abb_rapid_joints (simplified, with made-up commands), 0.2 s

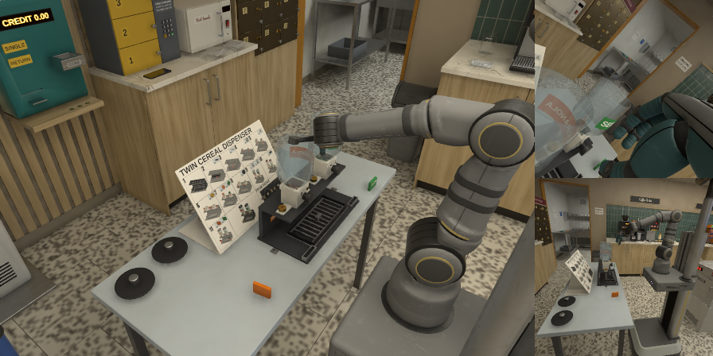R joints -15 -16 -19 129 -72 58 104, 401 -179 384, 19 -31 -93, 31 -88 36, 25, tips 13 21 104, 18 59 105, 3 58 105. Torso joints 569. Base. Camera 18 606 887, 48 -66 -57, -81 -58 -1
MoveAbsJ [-15.0,-16.4,-19.4,128.7,-71.8,57.7,103.7], v10, fine, tool0;
g_MoveTo 24.7;
Set_thumb [12.7,20.8,104.0];
Set_index [18.0,58.5,105.1];
Set_middle [3.1,57.7,105.1];
Set_torso [568.9];
Set_base [0.0,0.0,0.0];

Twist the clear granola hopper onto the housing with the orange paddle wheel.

MoveAbsJ [-14.3,-18.6,-23.5,130.1,-75.9,43.7,94.8], v100, fine, tool0;
g_MoveTo 18.3;
Set_thumb [13.2,26.0,103.4];
Set_index [17.7,54.6,104.6];
Set_middle [3.5,55.1,104.6];
Set_base [-0.1,0.0,0.0];
